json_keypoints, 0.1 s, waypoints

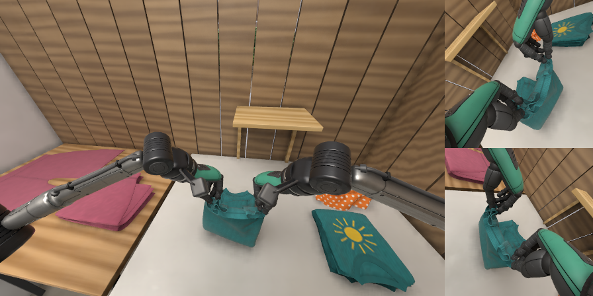R 398 -52 992, -6 -2 -100, 82 57 -6, 0, tips 15 38 126, 21 52 126, 3 53 126, -13 47 122, -28 49 109. L 402 95 989, -5 2 -100, -79 62 6, 0, tips 17 -47 121, 25 -59 127, 5 -52 124, -13 -49 121, -27 -50 110. Base. Camera 135 14 1342, 83 13 -54, 15 -99 -2
{"right": {"points": [405.3, -50.0, 1111.8, 389.6, -57.8, 992.6, 406.0, -46.5, 991.4], "thumb": [14.8, 38.3, 125.6], "index": [21.1, 51.7, 126.0], "middle": [3.2, 52.5, 125.9], "ring": [-12.7, 46.6, 121.7], "little": [-28.0, 48.7, 109.2]}, "left": {"points": [408.8, 92.0, 1108.8, 394.4, 100.7, 989.5, 410.1, 88.4, 988.4], "thumb": [17.2, -47.4, 121.3], "index": [24.7, -59.1, 126.9], "middle": [4.6, -51.7, 124.4], "ring": [-12.9, -48.7, 121.2], "little": [-27.2, -49.8, 109.5]}, "base": [0.0, 0.0, 0.000]}

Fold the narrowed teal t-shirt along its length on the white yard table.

{"right": {"points": [451.0, -45.2, 1102.8, 422.9, -52.2, 985.9, 439.6, -41.5, 982.9], "thumb": [21.1, 81.0, 102.1], "index": [18.5, 28.6, 114.7], "middle": [4.7, 40.1, 119.8], "ring": [-12.7, 47.3, 121.7], "little": [-27.5, 49.4, 109.2]}, "left": {"points": [445.6, 95.6, 1090.9, 418.7, 103.7, 973.8, 435.0, 92.4, 971.0], "thumb": [19.8, -74.3, 104.7], "index": [18.9, -33.7, 115.6], "middle": [5.0, -42.8, 120.0], "ring": [-12.9, -49.1, 121.2], "little": [-27.0, -50.7, 109.5]}, "base": [-0.4, 0.0, 0.000]}
